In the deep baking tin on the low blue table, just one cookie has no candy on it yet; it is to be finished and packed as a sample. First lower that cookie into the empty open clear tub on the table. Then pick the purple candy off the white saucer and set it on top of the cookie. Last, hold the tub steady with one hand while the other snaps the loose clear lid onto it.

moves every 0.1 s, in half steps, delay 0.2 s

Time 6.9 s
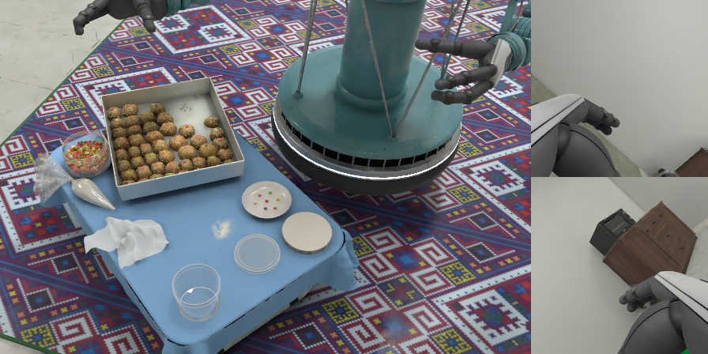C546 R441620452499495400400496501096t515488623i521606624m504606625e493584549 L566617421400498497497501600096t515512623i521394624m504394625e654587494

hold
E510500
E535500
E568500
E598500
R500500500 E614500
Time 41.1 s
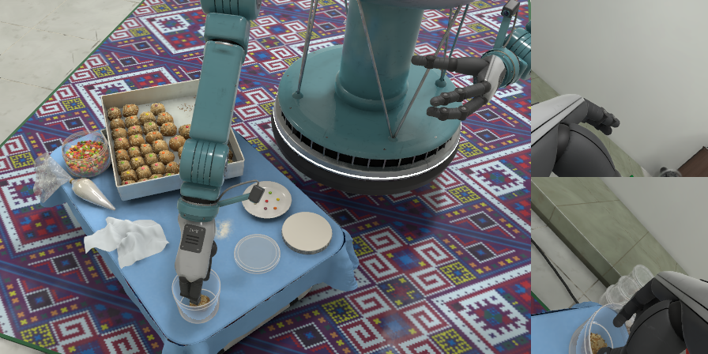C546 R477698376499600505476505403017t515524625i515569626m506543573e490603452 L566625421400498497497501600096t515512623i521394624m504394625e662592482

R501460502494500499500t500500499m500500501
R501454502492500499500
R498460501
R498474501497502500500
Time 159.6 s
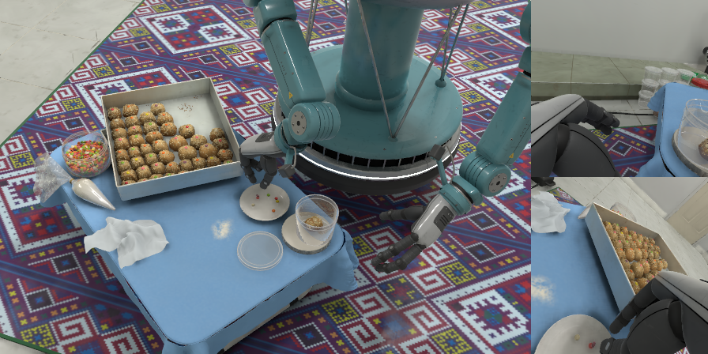C546 R501700440500600500420500560002t515534624i516559626m507543574e503614482 L560706408427565519525500597096t515512623i521394624m504394625e622613445

R500502500
R500508500e495498489
R500512500e495498486
R499514498
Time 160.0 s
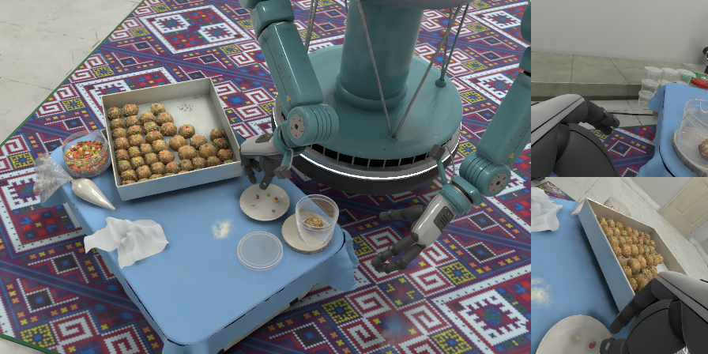C546 R501701440500600500421500561002t515534624i516559626m507543574e502614481 L561706408427565519524500597096t515512623i521394624m504394625e622613445

R500514500
R500512500
R500508500
R500506500
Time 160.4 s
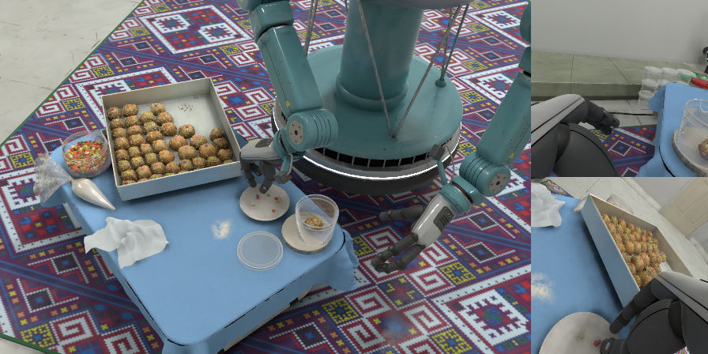C546 R501704440500600500421500561002t515534624i516559626m507543574e502613478 L560706408427565519525500597096t515512623i521394624m504394625e622613445

R500504500
hold
hold
R502506499505498504500e501496477
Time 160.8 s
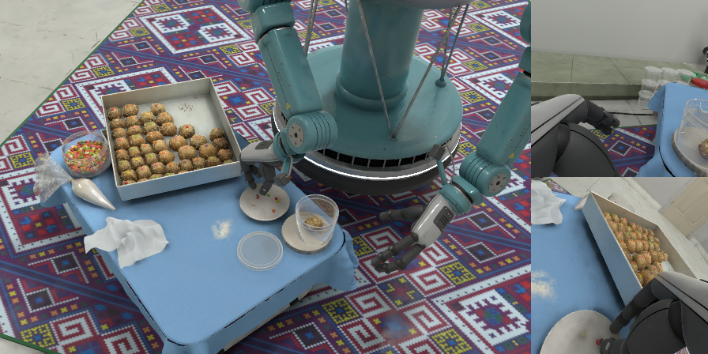C546 R501705440500600500421500561002t515534624i516559626m507543574e503613478 L561706408427565519524500597096t515512623i521394624m504394625e622613445

R500512497508496507500e506492461
R499514496505496506500e512490462
R499512498504496505500e512490472
R500508500e508492477
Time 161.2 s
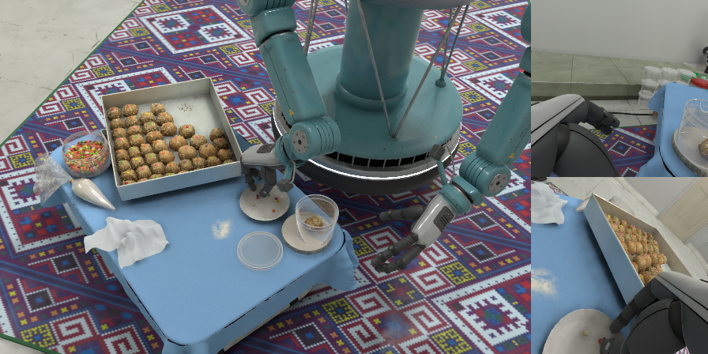C546 R501707440496600503420495560002t515534624i516559626m507543574e504612472 L561706408427565519524500597096t515512623i521394624m504394625e622613445

R500508500e504496485
R502506499e500496490
R500504500e499498491
R499502498e498498494
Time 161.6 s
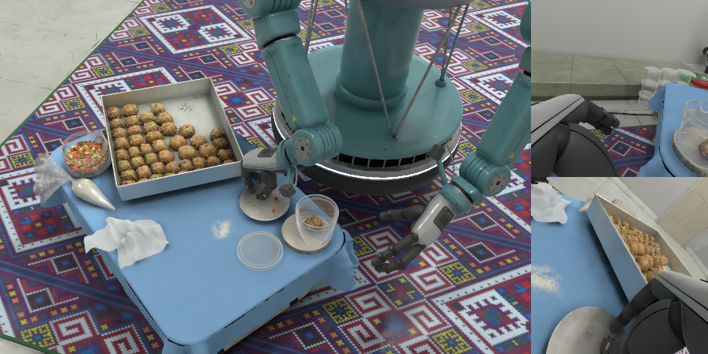C546 R501709440495600504419493559002t515534624i516559626m507543574e505611468 L560706408427565519525500597096t515512623i521394624m504394625e622613445

Re496498495
hold
hold
hold
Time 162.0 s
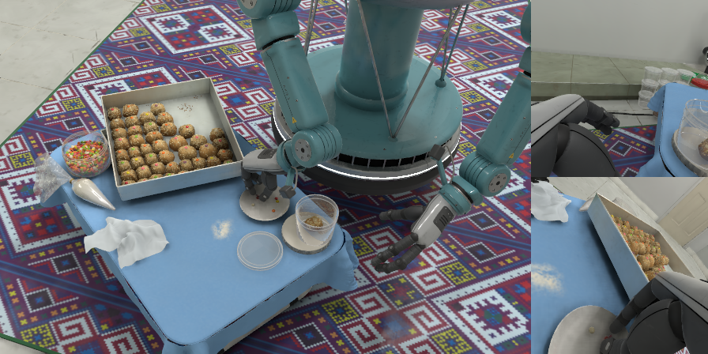C546 R501709439495600504419494559002t515534624i516559626m507543574e505610467 L561706408427565519524500597096t515512623i521394624m504394625e622613445

R501502502
hold
R501502502
hold
hold
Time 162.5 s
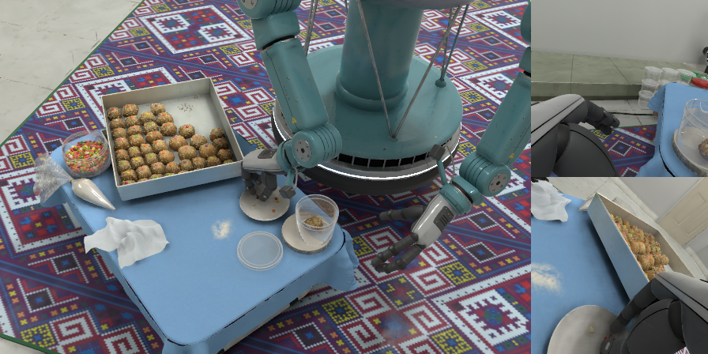C546 R501709440495600504419494559002t515534624i516559626m507543574e505610467 L561706408427565519524500597096t515512623i521394624m504394625e622613445

hold
hold
hold
Re494498495
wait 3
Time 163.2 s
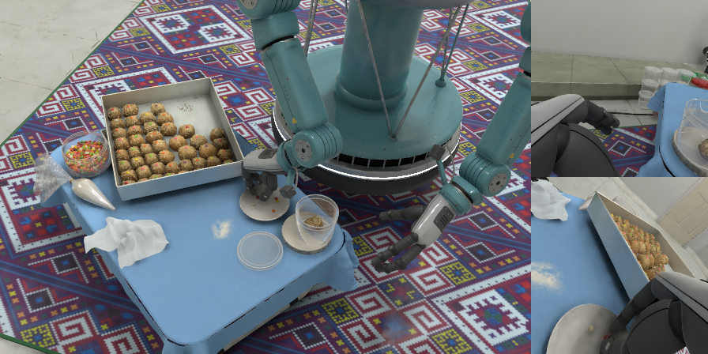C546 R501709440495600504419494559002t515534624i516559626m507543574e504610466 L561706408427565519524500597096t515512623i521394624m504394625e622613445

hold
hold
R500502500
hold
R500500500
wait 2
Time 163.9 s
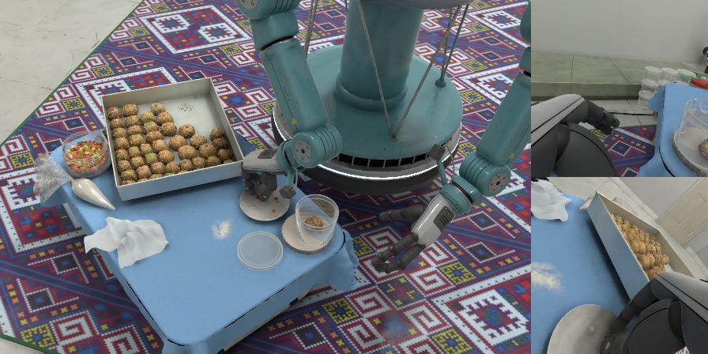C546 R501709440495600504419494559002t515534624i516559626m507543574e504610466 L560706408427565519525500597096t515512623i521394624m504394625e622613445

hold
Rt499500500
R499500498
Re495498494
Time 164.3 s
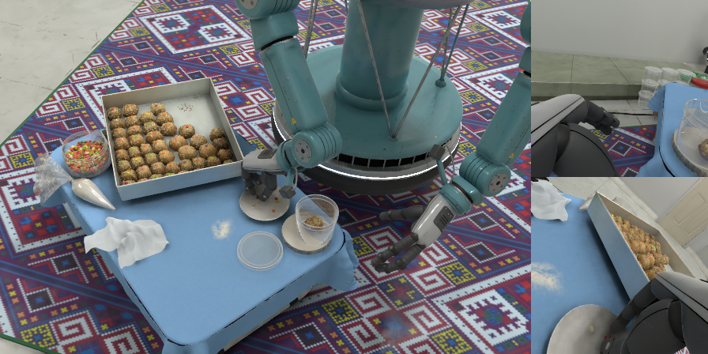C546 R501709440495600504419494559002t515534624i516559626m507543574e504610466 L560706408427565519525500597096t515512623i521394624m504394625e622613445

hold
hold
hold
hold
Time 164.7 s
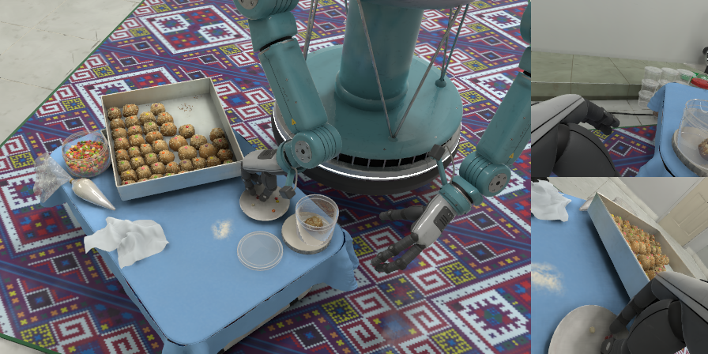C546 R501709439495600504419494559002t515534624i516559626m507543574e504610465 L560706408427565519525500597096t515512623i521394624m504394625e622613445

hold
Rt500502500i500497500
hold
Rm500500499
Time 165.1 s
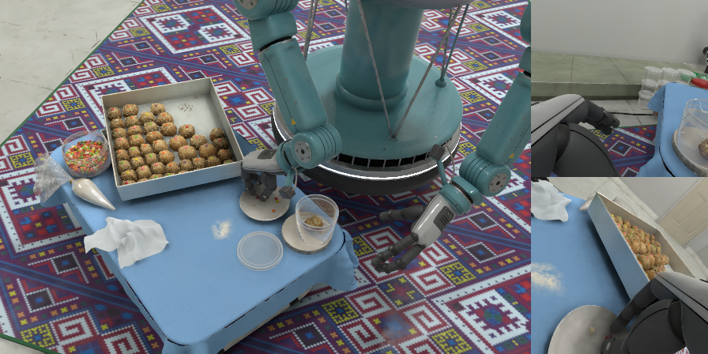C546 R501709439495600504419494559002t515534624i516559626m507543574e504610465 L561706408427565519525500597096t515512623i521394624m504394625e622613445

Rt501502499i501498499m500500498
Rt500501500i500499500m500500501
Ri500501500m500500501
Ri500501500
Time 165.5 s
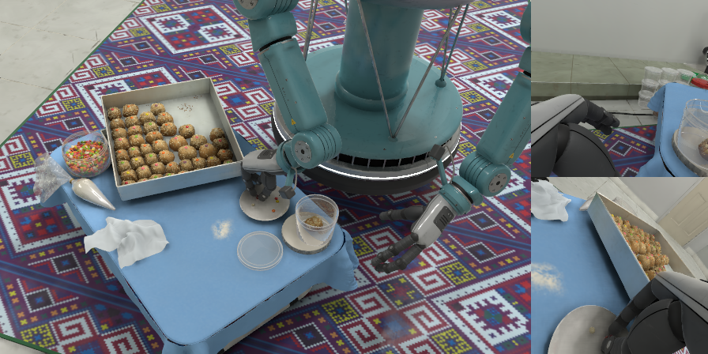C546 R501709439495600504419494559000t515537624i516556625m507544573e504610465 L560706408427565519525500597096t515512623i521394624m504394625e622613445

hold
hold
hold
hold
hold
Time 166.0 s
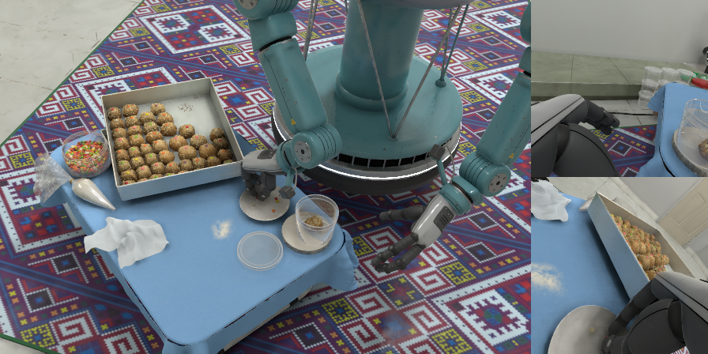C546 R501709439495600504419494559000t515537624i516557625m507543574e504610465 L560706408427565519525500597096t515512623i521394624m504394625e622613445

hold
hold
hold
hold
Rt500497500i499503500
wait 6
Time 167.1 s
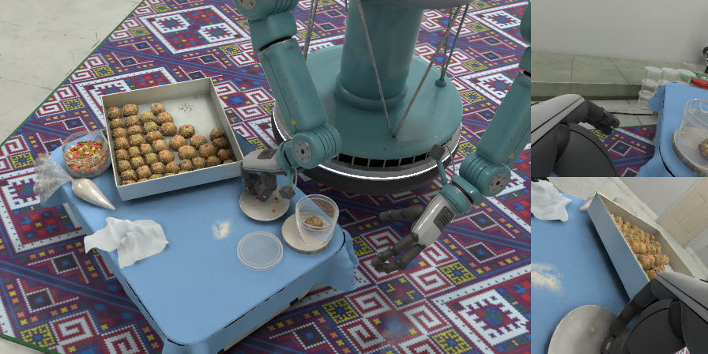C546 R501709439495600504419494559002t515534624i516559625m507544574e504610465 L560706408427565519525500597096t515512623i521394624m504394625e622613445

hold
hold
hold
hold
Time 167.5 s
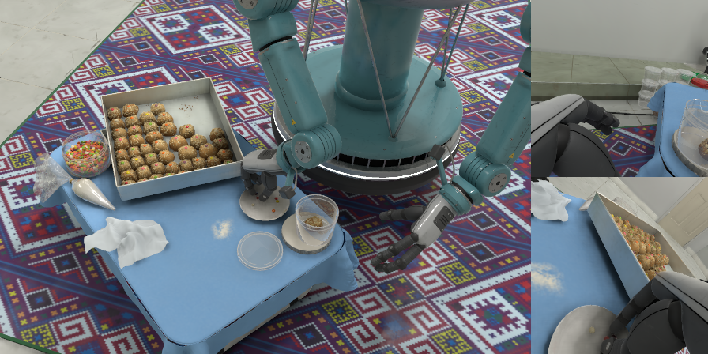C546 R501709439495600504419494559002t515534624i516559625m507544574e504610465 L560706408427565519525500597096t515512623i521394624m504394625e622613445

hold
R500496500
R500494500498500501500e482502503
R500490500
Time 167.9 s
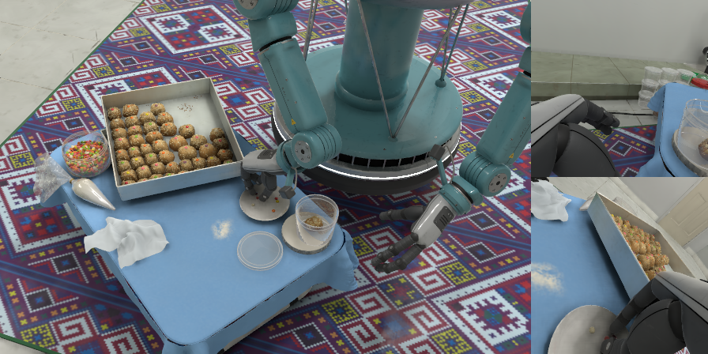C546 R501709439495600504419494559002t515534624i516559625m507544574e503610465 L560706408427565519525500597096t515512623i521394624m504394625e622613445

R500486500
R504484505
R505484506
R506488508
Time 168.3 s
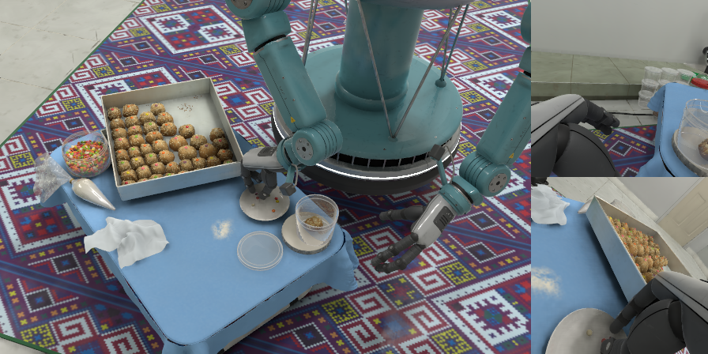C546 R501707440495600503419494559002t515534624i516559625m507544574e499611467 L560706408427565519525500597096t515512623i521394624m504394625e622613445

R505492506
R504496505
R501498502
hold
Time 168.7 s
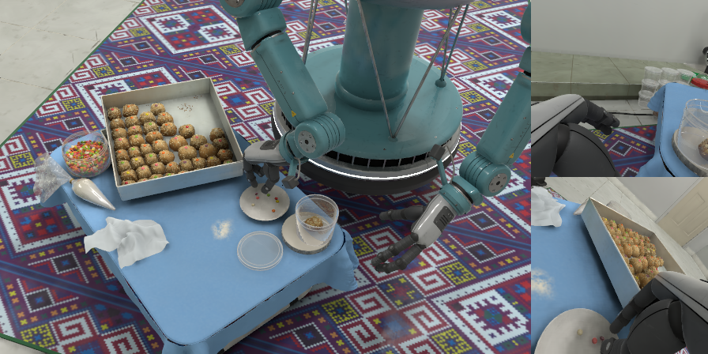C546 R502704441495600503419494559002t515534624i516559625m507544574e497611470 L561706408427565519524500597096t515512623i521394624m504394625e622613445

R500500500
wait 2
R500500500499494498500
R499498498500484497500
R498496497500474497500
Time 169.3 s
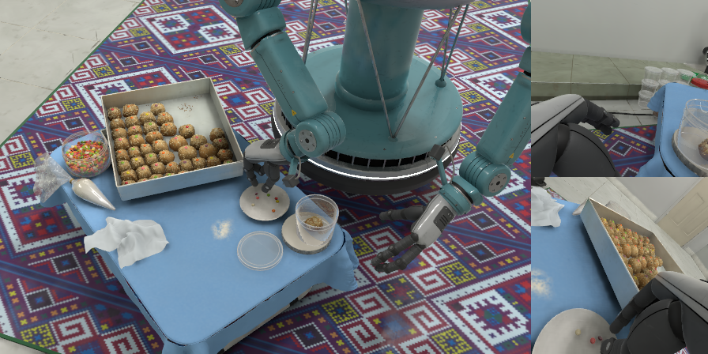C546 R502704441495600503418494558002t515534624i516559625m507544574e496612470 L560706408427565519525500597096t515512623i521394624m504394625e622613445

R499494496498468497500
R499494496498466497500
R499496496499466496500
R499496496499464496500
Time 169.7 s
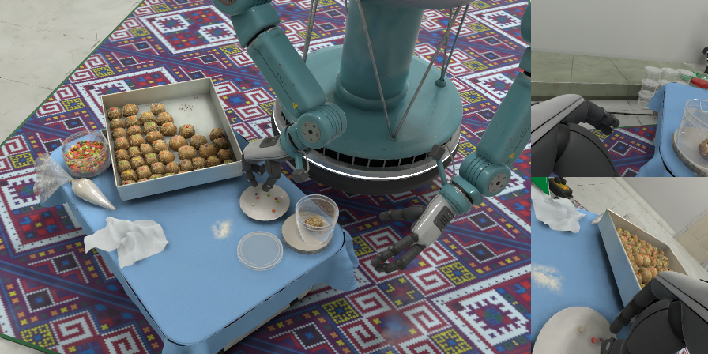C546 R502703440497600501408496539002t515534624i516559625m507544574e492612474 L560706408427565519525500597096t515512623i521394624m504394625e622613445

R499494498499466496500
R499496498499472496500
R499498498498480497500
R500498500499488498500
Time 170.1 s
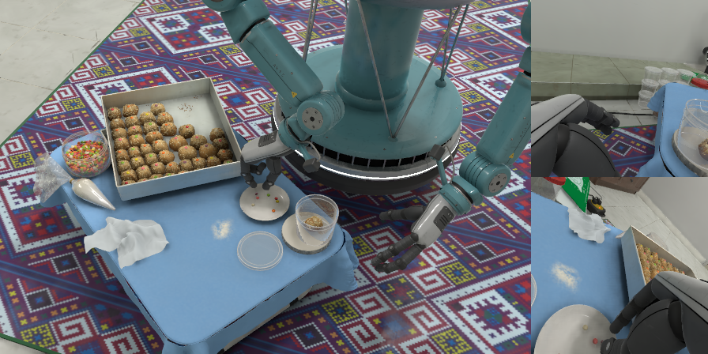C546 R502702439500600501401500516002t515534624i516559625m507544574e487612477 L560706408427565519525500597096t515512623i521394624m504394625e622613445

Re494498495
hold
R499500498
Ri500501500
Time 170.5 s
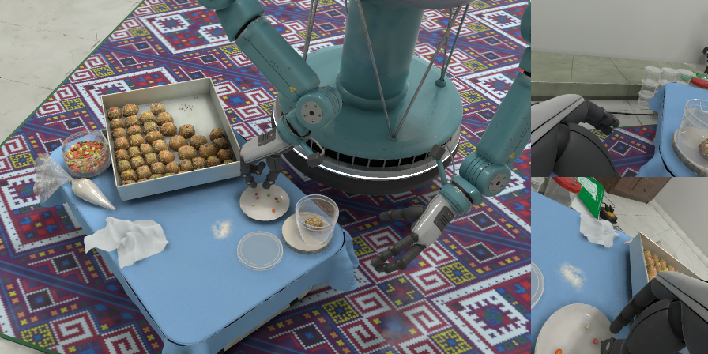C546 R502702439500600500401500511002t515534624i516559625m507544574e485612477 L561706408427565519524500597096t515512623i521394624m504394625e622613445

Rt500495501i499507502
Rt500481503i499522503
Rt500465501i498535501
Rt501461498i500538497
Rt501470496i501527495
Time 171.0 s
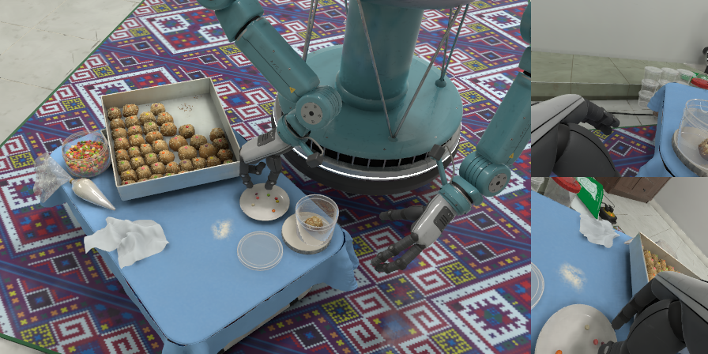C546 R502702439500600500401500511028t515518627i514579628m507544574e485612477 L560706408427565519525500597096t515512623i521394624m504394625e622613445

hold
Rt500493498
hold
Ri500504499
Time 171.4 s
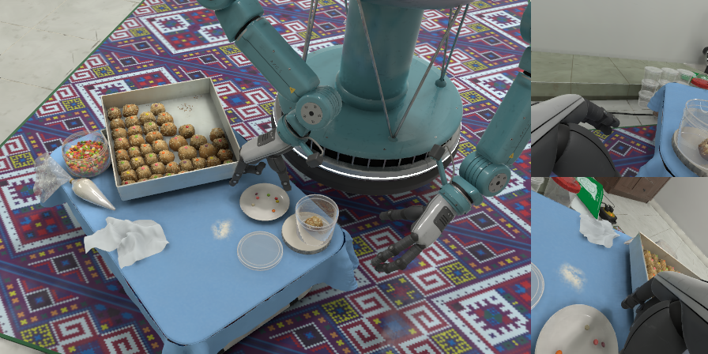C546 R502702439500600500401500511069t516489623i515602625m507544574e485612477 L560706408427565519525500597096t515512623i521394624m504394625e622613445

Rt500506501i500499500
R500502500503492500500t500512502i500493501
R500504503507480502500t500515501i500488501
R496506505510472503500t500514495i500487496
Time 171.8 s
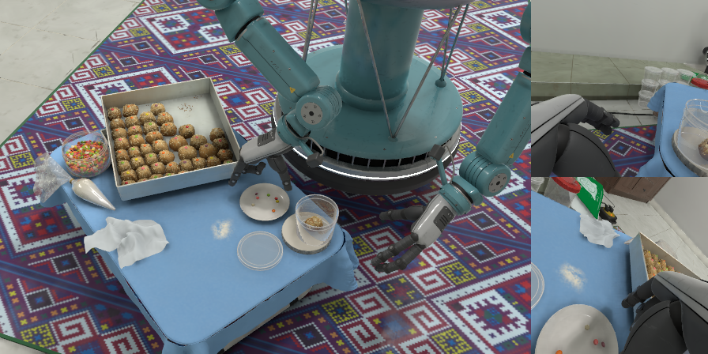C546 R502702439500600501400500509064t515493624i515600625m507544574e485612477 L560706408427565519525500597096t515512623i521394624m504394625e622613445

R495506504510468503500t500511491i500489492
R495506504511466505500t500512484i500489485
R498506504512466503500t500509486i500489485
R496508505512466503500t501512490i501490490
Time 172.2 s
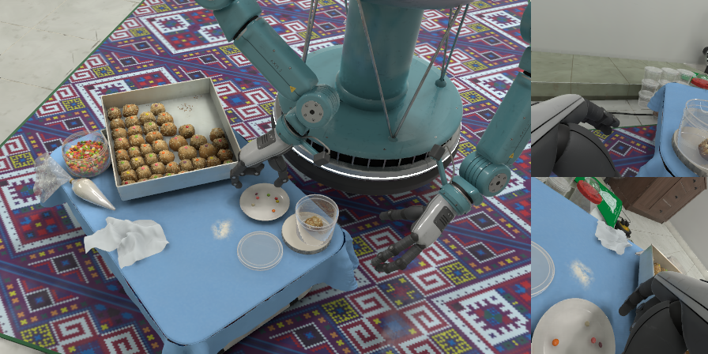C546 R501703440497600508401498486038t516510616i515583618m507544574e484611476 L561706408427565519524500597096t515512623i521394624m504394625e622613445

R496508505511466502500t501511496i501490496
R498506504510468503500t501510498i501490499e487496492
R498504504510472503500t501509500i501488500
R498504501506482501500t501506500i502489500
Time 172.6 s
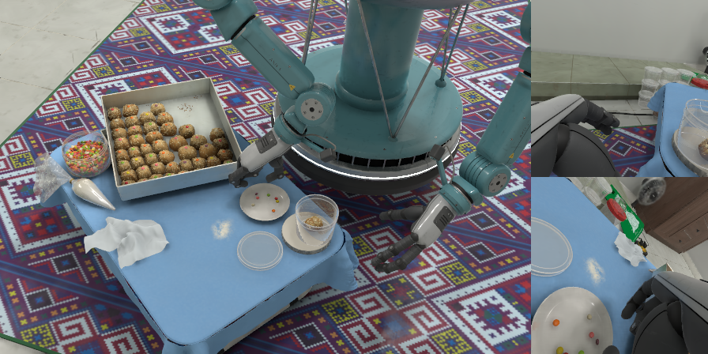C546 R500705442492599515407498462019t517523607i517570608m507544574e482611475 L560706408427565519525500597096t515512623i521394624m504394625e622613445

Rt501504500i501495500
R500500500t500505500i500496500
Rt500503500
Rt500502498i501492497m500500498
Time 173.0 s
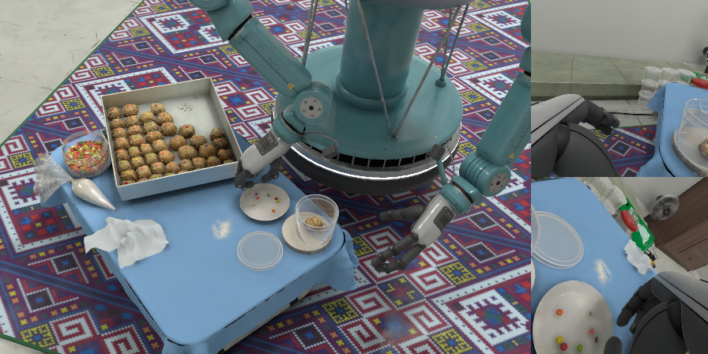C546 R500705442490598516411498455007t518530607i518561608m507544574e481611475 L561706408427565519524500597096t515512623i521394624m504394625e623613445

Rt500499500i500499500m499500500
Rt500501499i500498499
Rt501508497i501495497m500500499
Rt500503500i500502500m500500501
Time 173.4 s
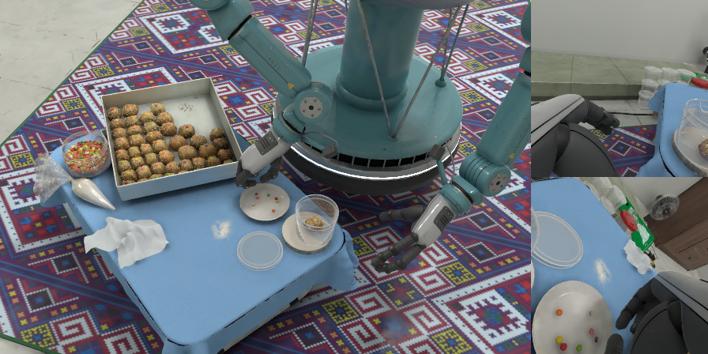C546 R500705442490598516411498455004t518532606i518558607m506543574e481611475 L561706408427565519524500597096t515512623i521394624m504394625e623613445

hold
Ri499505503
hold
R500504500
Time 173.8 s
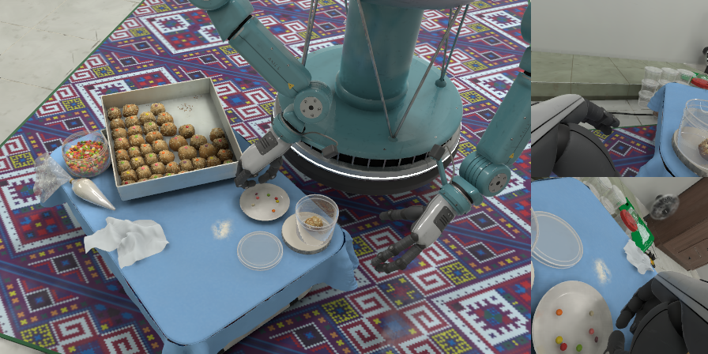C546 R500705442490598516411498455001t518535606i519559607m506543574e481611475 L560706408427565519524500597096t515512623i521394624m504394625e622613445

R500506500
R500508500
R502510499
R500510500
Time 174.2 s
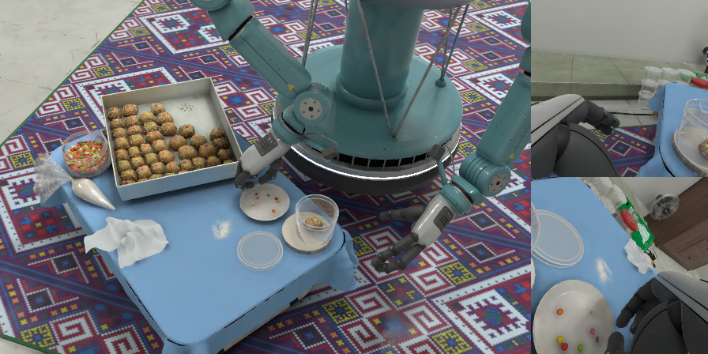C546 R500706442490598516411498455002t518535606i518560608m506543575e482611475 L560706408427565519525500597096t515512623i521394624m504394625e622613445

R500508500
R500508500
R500506500
hold
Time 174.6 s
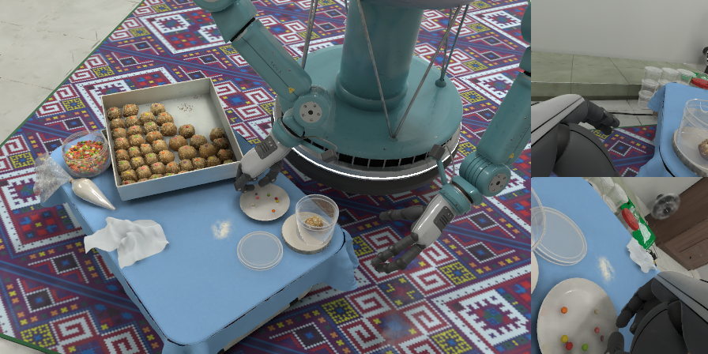C546 R500708442490598516411498455002t518535606i518560608m506543575e483611475 L560706408427565519524500597096t515512623i521394624m504394625e622613445

hold
hold
R501508502
R500514503
R501514502
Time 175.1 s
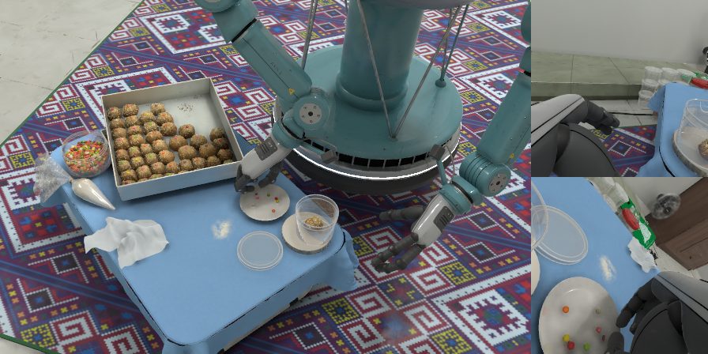C546 R500709442490598516411498455002t518535606i518560608m506543575e484611475 L561706408427565519525500597096t515512623i521394624m504394625e623613445

R500514503
R501512502
R500510500
hold
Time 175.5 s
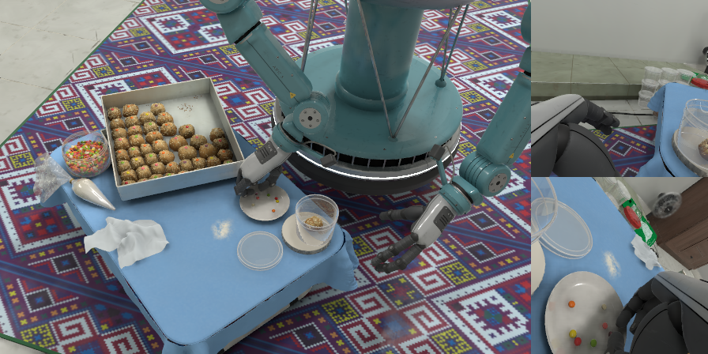C546 R500712443490598516411498455002t518535606i518560608m506543575e487612475 L560706408427565519525500597096t515512623i521394624m504394625e622613445

R500504500
hold
R500502500
hold
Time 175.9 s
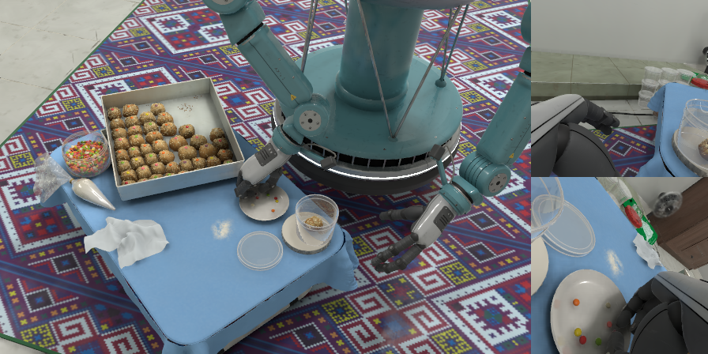C546 R500713443490598516411498455002t518535606i518559608m506543575e488612474 L561706408427565519524500597096t515512623i521394624m504394625e622613445

hold
hold
hold
R500502500
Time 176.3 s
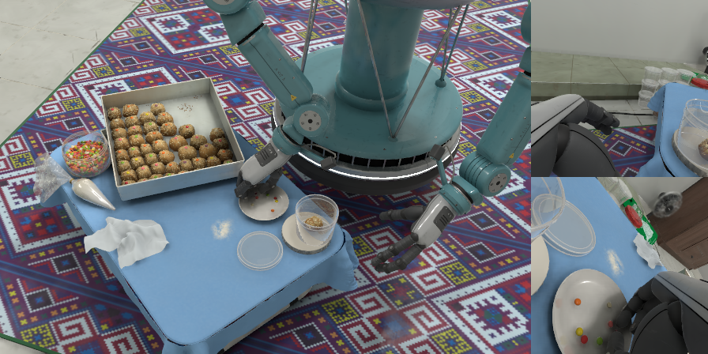C546 R500713443490598516411498455002t518535606i518559608m506543575e488612474 L561706408427565519525500597096t515512623i521394624m504394625e622613445

hold
hold
hold
hold
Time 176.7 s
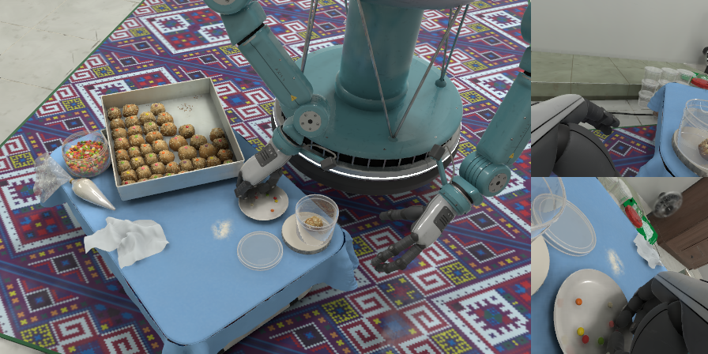C546 R500713443490598516411498455002t518535606i518559608m506543575e488612474 L560706408427565519525500597096t515512623i521394624m504394625e622613445

R500502500
hold
hold
hold
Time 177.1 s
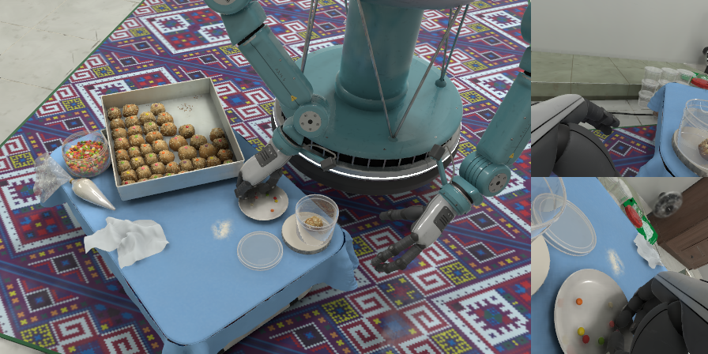C546 R500713442490598516411498455001t518535606i518559608m506543575e489612474 L560706408427565519525500597096t515512623i521394624m504394625e622613445

hold
R496500501502504496500t500499501
R494500502504510492500
hold
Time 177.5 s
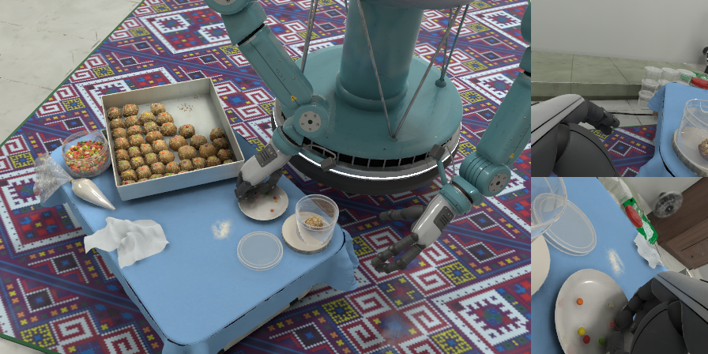C546 R500713443491598517410500456002t518535606i518559608m506543575e488612474 L560706408427565519525500597096t515512623i521394624m504394625e622613445

R497500500
R498500501502500499500
Rt500501499
hold
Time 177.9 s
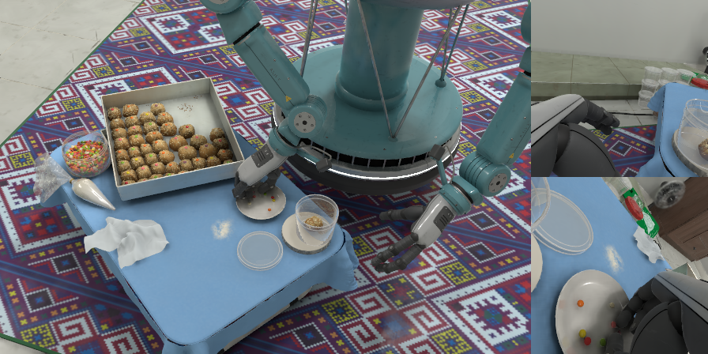C546 R499713443495598519409503459003t518534607i518559608m506543575e486612474 L560706408427565519525500597096t515512623i521394624m504394625e622613445

hold
R500502500
hold
hold
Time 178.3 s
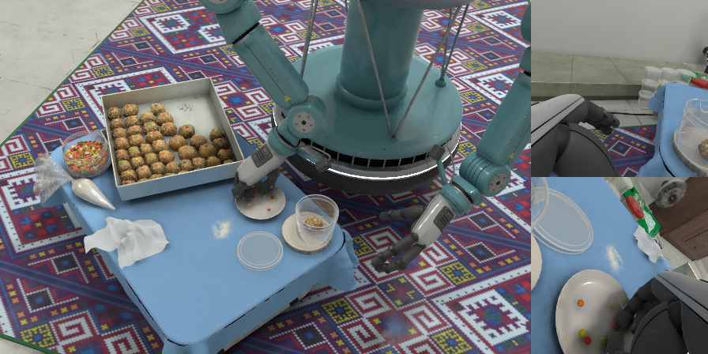C546 R499714443495598519409503459002t518535606i518559608m506543575e486612474 L560706408427565519525500597096t515512623i521394624m504394625e622613445

hold
hold
hold
hold
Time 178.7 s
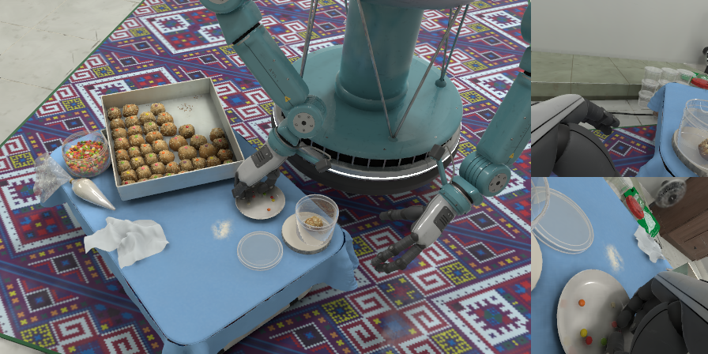C546 R499714443495598519409503459002t518535606i518559608m506543575e486612474 L560706408427565519525500597096t515512623i521394624m504394625e622613445

hold
R502494499500502500500
R500488497500504500500
R499484498497514502500
